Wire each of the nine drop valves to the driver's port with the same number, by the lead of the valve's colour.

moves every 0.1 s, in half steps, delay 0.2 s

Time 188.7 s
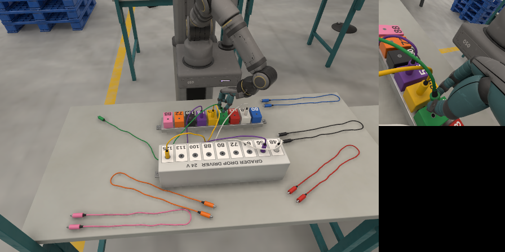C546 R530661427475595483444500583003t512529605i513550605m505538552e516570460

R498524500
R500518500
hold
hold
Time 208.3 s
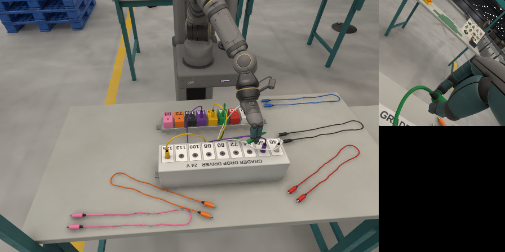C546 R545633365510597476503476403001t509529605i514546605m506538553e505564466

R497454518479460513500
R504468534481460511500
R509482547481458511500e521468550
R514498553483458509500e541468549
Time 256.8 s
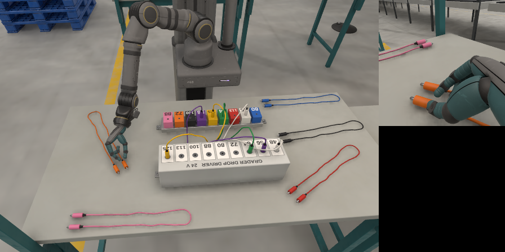C546 R437681383537569438417495445001t514529603i514548604m505537561e458590472

R502514498t499496501i499506501
Ri500503500
Rt497496501
Rt497503500i500496500
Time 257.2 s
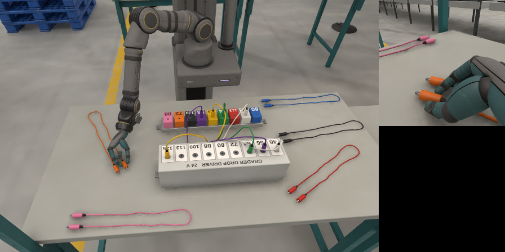C546 R438684381537569438417495445006t515526604i513553605m505537562e458593470

Ri500497500
Rt497504500i500496500
R502508498t497504500i500495500
Rt497500500i500499500
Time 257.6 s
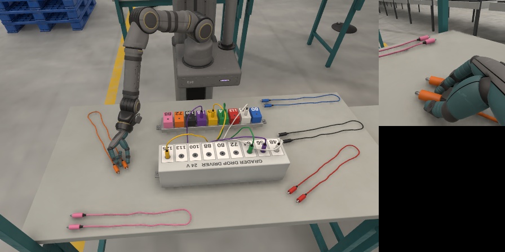C546 R438684381537569438417495445005t516527604i513552605m505537562e458593470

Rt498507498i501493498m500500499
Rt499513495i502487495m500500497
Rt499517493i503483493
Rm500500497
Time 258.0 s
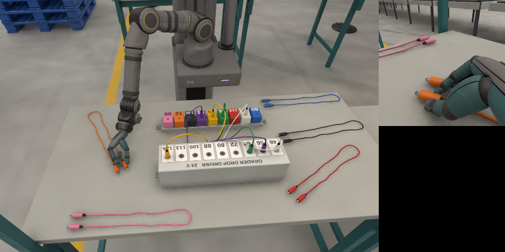C546 R438684381536569438417494445003t516528605i514551606m505537562e458593470

Rt499516494i502483493m500500497
hold
Rm500500497
R502504500
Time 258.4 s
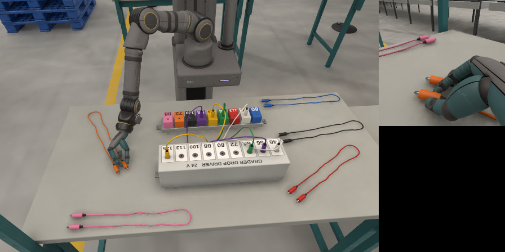C546 R438685381537569438417495445001t516530604i515550605m505537558e458593470

R500498500
R500488502m500500498
R500474502
R500458500t499514496i502486495m500500498
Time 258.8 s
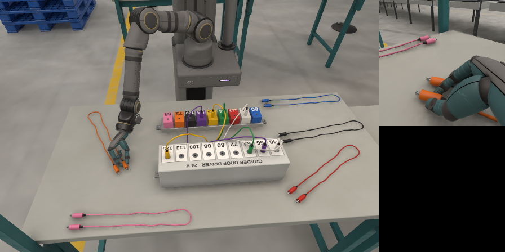C546 R438684381537569438417495445002t515530604i513550605m505537555e459593470

R500446500t499508498i501491497m500501498
R500450500t500507498i501493498
R500466500
hold
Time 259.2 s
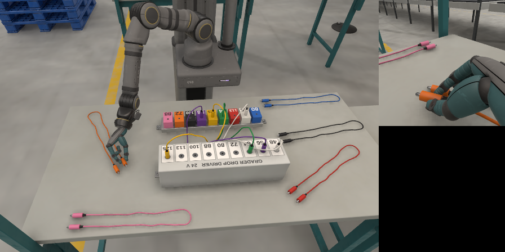C546 R438678381537569438417495445003t514529604i513550605m505538553e460588471

hold
hold
hold
R502474498502500502500t501511496i502489496
R502446496508500505500t501512496i502488496e517460513
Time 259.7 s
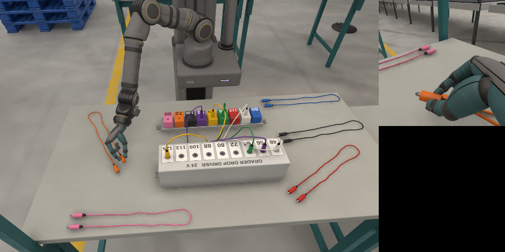C546 R438675381537569438417495445003t514529604i513551605m505538552e461586472

R505416488519500511500
R507400482531500518500
R512392469539500523500
R519392461542502527500
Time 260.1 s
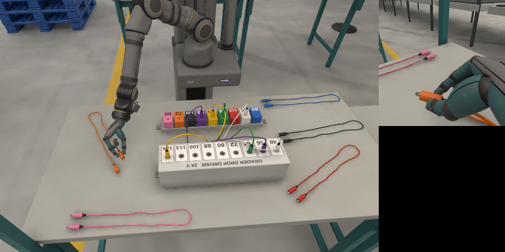C546 R438666380533575443417495445003t514529604i513550605m505538552e466578473

R531396460542502527500t502515495i503485495e583450482
R546404469544502527500t502512496i502488496e577458487
R562422496544502529500t502515495i502485495e576460497
R577444523544502529500t501512496i501488495e580458506
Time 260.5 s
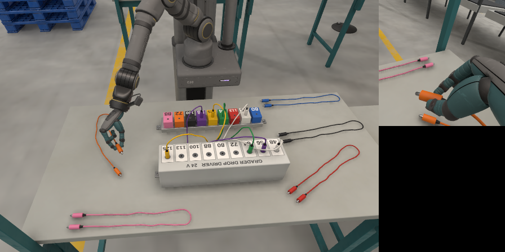C546 R442651375522590462417497444002t515529604i514550606m505538552e479569470

R587466546544502529500t501513495i502487495e579460512
R588482560544502529500t501516494i503484494
R585494568544502529500t501519493i503482493
R583500572544502529500t502521491i504479491
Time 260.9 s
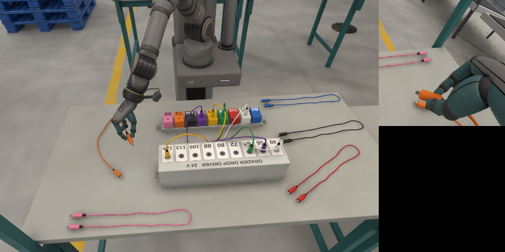C546 R452644379509598481417497444002t515529604i513550605m505538552e488565471

R581506576546502527500t502523490i504477489
R579510578546502527500t502525488i505475487
R577516581546500527500
R572520583546500527500
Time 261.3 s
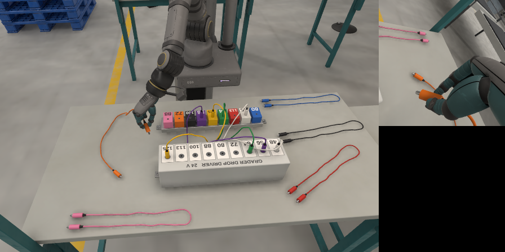C546 R464644390494600504417497445002t516530604i514550605m505538552e497560473

R570524587546500527500
R566526587546500527500
R562532589546500527500
R560536586546500527500
